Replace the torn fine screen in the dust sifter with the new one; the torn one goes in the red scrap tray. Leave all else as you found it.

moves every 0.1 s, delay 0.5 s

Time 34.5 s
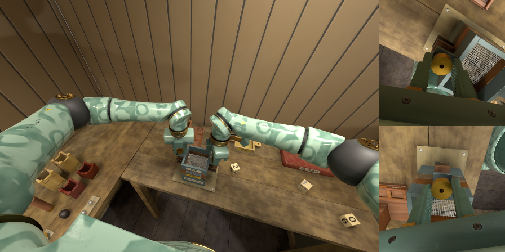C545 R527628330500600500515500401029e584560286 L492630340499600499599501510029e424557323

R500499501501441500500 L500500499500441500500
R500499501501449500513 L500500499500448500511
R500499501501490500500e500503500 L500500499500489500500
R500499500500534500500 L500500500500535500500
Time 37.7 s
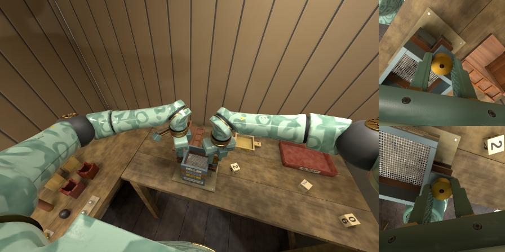C545 R528629330499600500595501530027e583549289 L492630340499600499475501597029e423570319

R499499500500525500500 L500500499500525500500
R500499500500547500500 L500500500500547500500
R500500500500558500500 L500499501500558499500
R500500499500559500500e503515496 L500499500500560500500
R500500499500559500500 L500499499500559500500
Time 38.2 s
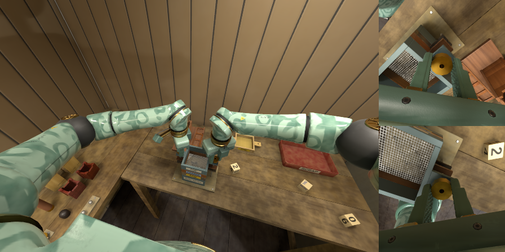C545 R528629330499600500594501534027e583549289 L492630340499600499471500596029e423571318

R500500499500560500500 L500499499499559500500
R500500500500560500500 L500499500500559500500
R500500500500559500500 L500499500500559500500
R500500499500559500500 L500499499500559500500
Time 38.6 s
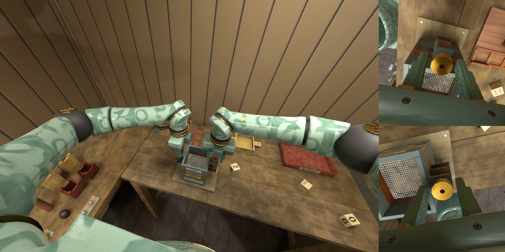C545 R527628330499600500594501466040e583552289 L492630340500600499540501592041e423566320

R500500499500559500500 L500499499500559500500
R500499499500560500500 L500499500500560500500
R500499500500551500483 L500499500500551500482
R500500500500510500500 L500500500500510500500
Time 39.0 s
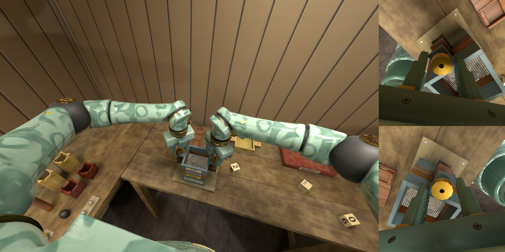C545 R527628330500600500532500405040e584558287 L492630340499600499596501527041e423560322

R499500499500465500500 L500500500500465500500
R499500499500444500500 L500500499500444500500
R500500499500440500494 L500500499500440500500
R500500499500440500500 L500500499500439500500
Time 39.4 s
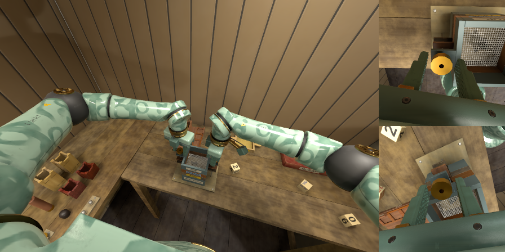C545 R527628330500600500447500415038e584563285 L492630340500600500582500443041e424554324

R500499500501440500500 L500500499500439500500
R500499500501441500500 L500500499500440500500
R500499500501440500500 L500500499500440500500
R500499500501440500500 L500500499500440500500
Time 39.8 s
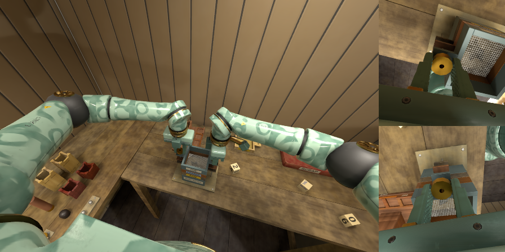C545 R527628330500600500493500400028e584561286 L492630340499600500599501486027e424556324

R500499500501440500500 L500500499500439500500
R500499500501441500500 L500500499500440500500
R500499500501449500513 L500501499500448500513
R500499500501490500500 L500500499500490500500
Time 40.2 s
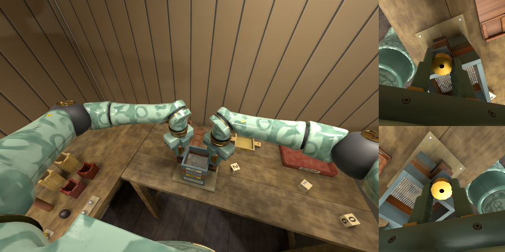C545 R527628330499600500573500432027e584556288 L492630340499600499572501569027e423562322

R499499500501535500500 L500500500500535500500
R500500500500556500500 L500499500500556500500
R500500500500559500500 L500500500500559500500
R500500500500560500500 L500499500500560499500
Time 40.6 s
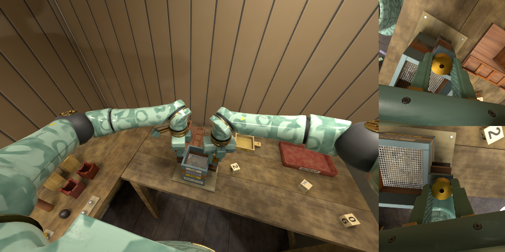C545 R528628330499600500599501514027e583550289 L492629340499600499491501600027e423568319

R500500499500560500500 L500499500500560500500
R500500499500559500500 L500499499500559500500
R500500499500560500500e501516495 L501499499499559500500
R500500500500560500500 L500499500499559500500
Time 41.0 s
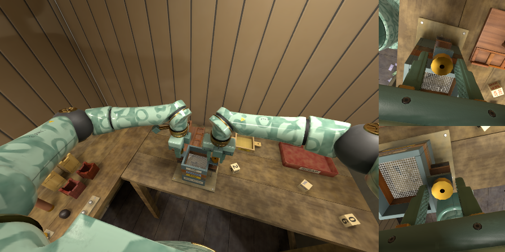C545 R527628330500600500594500466040e583552289 L492630340499600499539501592040e423566320

R500500500500560500500 L500499500500560500500
R500500500500559500500 L500500499500560500500
R500499499500551500483 L500499499500551500483
R500499499500510500500 L500499500500509500500
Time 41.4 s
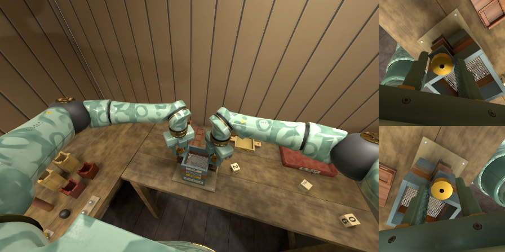C545 R527628330500600500532500405040e584556287 L492630340499600499596501527040e423560322

R500500499500465500500 L500500500500465500500
R499500499500444500500 L499500499500445500500
R500500499500440500500 L500500499500440500500
R500500499500439500495 L500500499500439500495
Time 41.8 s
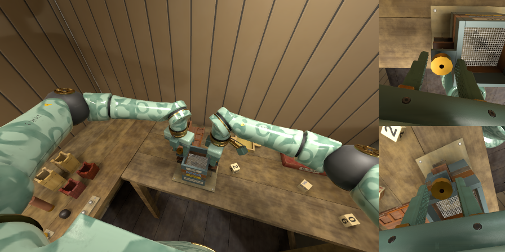C545 R527628330500600500447500415040e583563285 L492630340499600499582500442040e424554324

R500500500501440500500 L500500499501440500500
R500500500501440500500 L500500499500440500500
R500499500500441500500 L500500499500440500500
R500499500500441500500 L500500499500441500500
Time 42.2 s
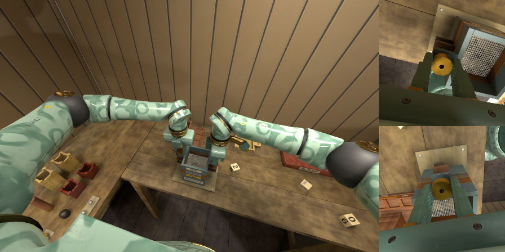C545 R527628330500600500492500400028e584561286 L492630340499600499599501487027e424556324

R500499500501441500500 L501500499500441500500
R500499500501440500500 L501500499501440500500
R500499500501444500500 L501500499501444500500
R500499500501465500500 L501500499500466499500
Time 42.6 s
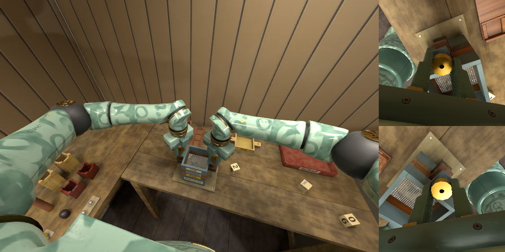C545 R527628330499600500574500432027e584555288 L492630340499600499571501570027e423562322

L501501500500488499500
hold
R499499500500500500500
hold
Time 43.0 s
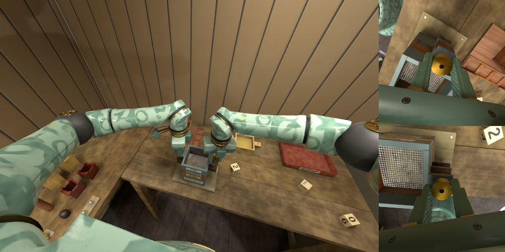C545 R528628330499600500599501515027e583550289 L492630340499600499490501600027e423568320

hold
R499499500500525500513 L501500500500525500513
R499499500500550500500 L501500500500550500500
R500500500500559500500 L500500500500559499500
R500500499500560500500 L499499500500560499500
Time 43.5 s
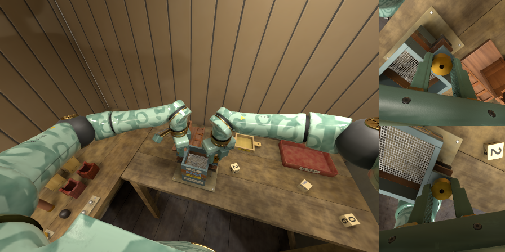C545 R528628330500600500594500534027e582549289 L492630340499600499470501595027e423571319

R500499499500560500500 L500499499500560500500
R500500499500559500500e502517496 L500499499500559500500
R500500500500559500500 L500499500500559500500
R500500499500560500500 L500499500500560500500
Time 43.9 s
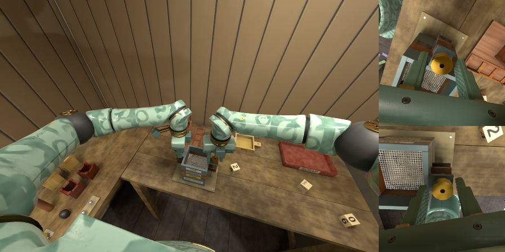C545 R527628330500600500599500488040e583550289 L492630340499600499517501598040e423568320

R500500499500560500500 L500499499500560500500
R500500499500559500500 L500500499500559500500
R500500500500559500500 L500500500500559500500
R500500500500552500483 L500499500500551500483
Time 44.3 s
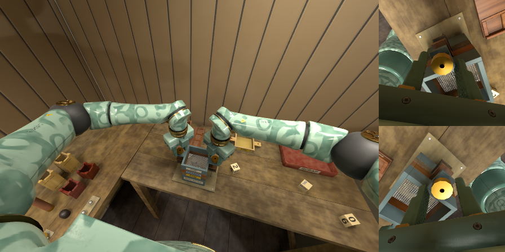C545 R527628330500600500552500415040e584556288 L492630340500600499588501548040e423561322

R500500500500510500500 L500499500500509500500
R500499499500465500500 L500499499500465500500
R500499499500444500500 L500499499500444500500
R500499499500440500500 L500499499500440500494
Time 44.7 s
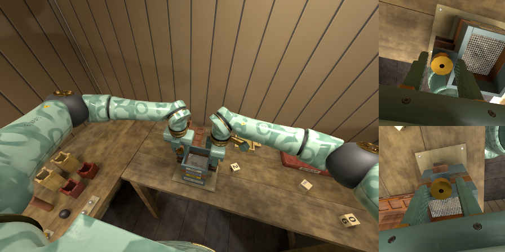C545 R527628330500600500466500406040e584562286 L492630340500600499592500461040e424555324

R500499499501439500495 L500500499500440500500
R500499500501440500500 L500500499500441500500
R500499500500441500500 L500500499500441500500
R501499500501441500500 L499500499500441500500
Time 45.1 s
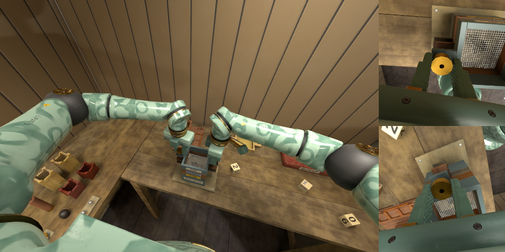C545 R527628330500600500470500405028e584563285 L492630340500600499594500466028e424554324

R501499500501440500500 L499500499500440500500
R501499500501440499500 L499500499500440500500
R501499500501441499500 L499500499500441500500
R500499500501449500513 L499500499500449500513
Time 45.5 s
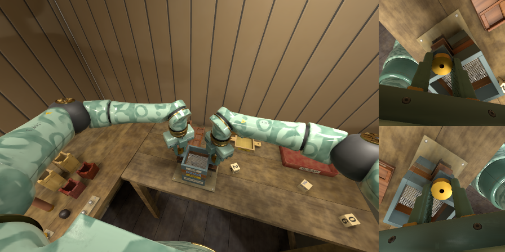C545 R527628330499600500557500418027e584557287 L492629340499600500585501552027e423560322

R500499500501490500500 L499500499500490500500
R500499500500535500500 L500500499500535500500
R500500500500556500500 L500499500500556500500
R500500500500560500500 L501499500500560500500
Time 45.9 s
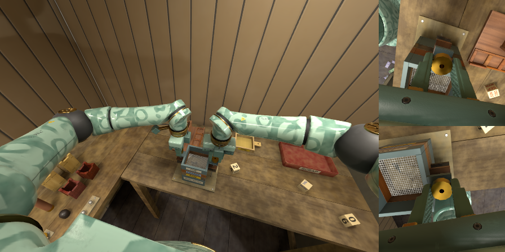C545 R527628330499600500600501493027e583551288 L492629340499600499513501599027e423566320

R500499499500559500500 L501499500500559500500
R500500499500559500500 L500499500500559500500
R499500500500560500500 L500499500500559500500
R499500500500560500500 L500500499500559500500
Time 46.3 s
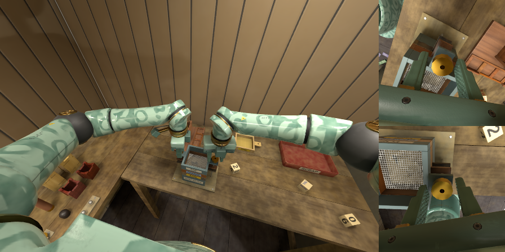C545 R528628330499600500599501488040e583550289 L492629340499600499518501598040e423568320

R500500499500559500500 L500500499499560500500
R500500499500560500500 L500499500499560500500
R500500499500560500500 L501499500500559500500
R500500500500551501483 L500499499500551500483
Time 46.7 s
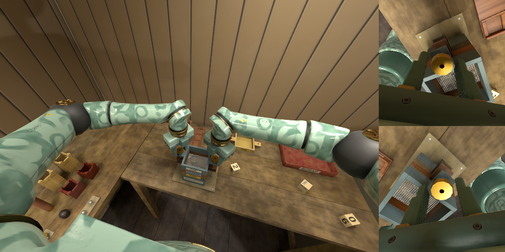C545 R528628330500600500552501415040e584555288 L492629340499600500588501548040e423561322

R500499500500510500500 L500499499500510500500
R500499499500465500500 L500499500500465500500
R500499499500444500500 L499500500500444500500
R500500499500441500500 L499500499500440500500
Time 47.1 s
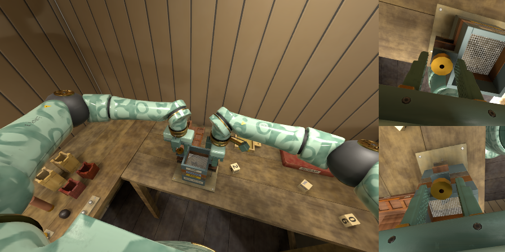C545 R527628330500600500466500406040e584560286 L492630340499600499592500461040e424555324

R500499499500440500500 L500500499501440500495
R500499500500440499500 L500500499501440500500
R500499500501441499493 L500500499500441500500
R501499500501441500504 L500500500500441500500
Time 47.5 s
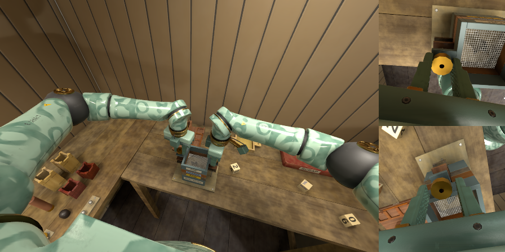C545 R527628330500600500471500404029e584561286 L492629340499600499594500466027e424554324

R501499500500440500500 L500500500500441500500
R500499500501440500500 L499500499500441500500
R500499500501441500500 L499500499500441500500
R500499500501445499500 L499500499500444500500
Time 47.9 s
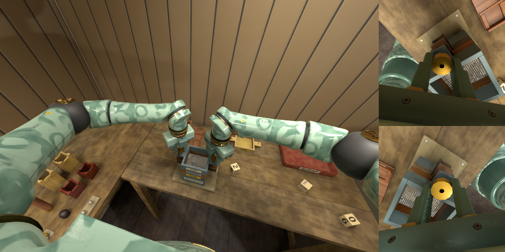C545 R527628330500600500557500418029e584556288 L492629340499600500585501553027e423560322

R500498500500465499500 L499498499500465500500
R500496500500487500500 L499497499
L500497499500499501500
hold
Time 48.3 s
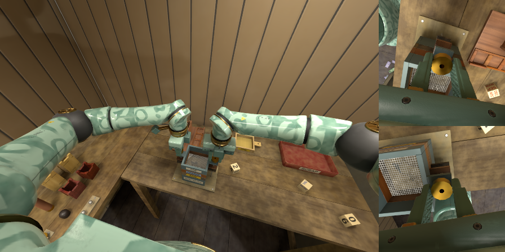C545 R527628330499600500600501493029e583550289 L492629340500600499512501599027e423567320

L500499500
hold
R500498499 L500498500
R501492499 L499491500
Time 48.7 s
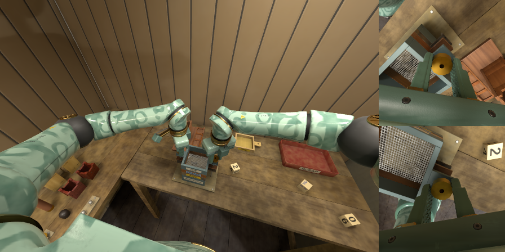C545 R528627330500600500594500535029e582547289 L492629340500600499470501596027e423570318

R504485498500502500500 L496485501500501500500
R517486493500509500500e519494494 L485486509500504500500
R531490488500516500500e533497487 L472490519500508500500
R542496484500521500500 L462495526500510500500
R547502483499523500500 L458501528500512500500
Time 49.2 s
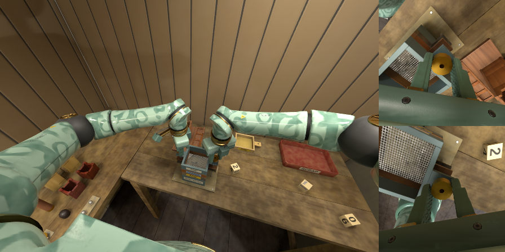C545 R528627330500600500594500535029e583547289 L492628340499600499471501596027e423570319

R543514484499524500500 L461513526500512500500
R536527487499524500500 L467526523501512500500
R522540491500521500500 L479540514501510501500
R509548496500516499500 L491549506501507501500
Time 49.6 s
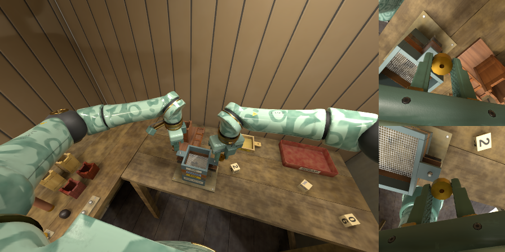C545 R535622327500600501597500522029e591545286 L486624344499600499477501597027e418566319

R503551499500511499500 L498553501501505500500
R501551500501507500500 L499552499500503500500
R499549499501503500500 L500550499500502500500
R500544499 L501546499
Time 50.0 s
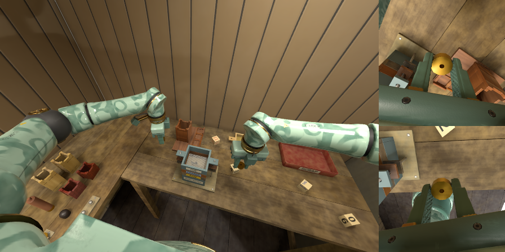C545 R553628321499600500599501486029e606549277 L470629356500600499495501600027e410564316

R500534500 L501537499
R499525500 L501527498
R499516500 L502517498
R500510499 L501510499
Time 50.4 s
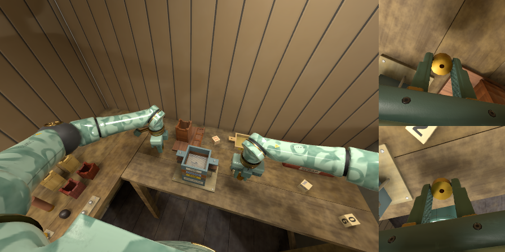C545 R556650320500600500595500468029e603563275 L467651358499600499503501600027e414574313

R500504500 L501504500
L500502500
hold
R500500500
